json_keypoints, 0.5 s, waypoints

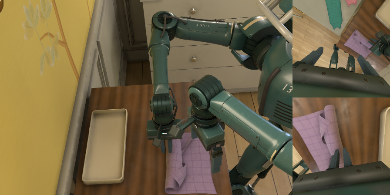R 436 -102 71, 0 0 -100, 93 -36 0, 13. L 400 116 300, 0 0 -100, 0 -100 0, 110. Base. Camera 673 676 1103, -17 -70 -69, -94 33 -10
{"right": {"points": [436.0, -102.8, 191.0, 420.6, -96.4, 71.0, 451.1, -108.4, 71.0]}, "left": {"points": [400.0, 116.3, 419.8, 400.1, 51.2, 299.8, 400.0, 181.2, 299.7]}, "base": [0.0, 0.0, 0.000]}

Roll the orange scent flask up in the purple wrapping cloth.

{"right": {"points": [472.4, -118.0, 181.8, 457.0, -111.7, 61.9, 487.5, -123.6, 61.8]}, "left": {"points": [400.1, 116.3, 419.6, 400.2, 51.2, 299.6, 400.1, 181.2, 299.5]}, "base": [0.0, 0.1, 0.000]}
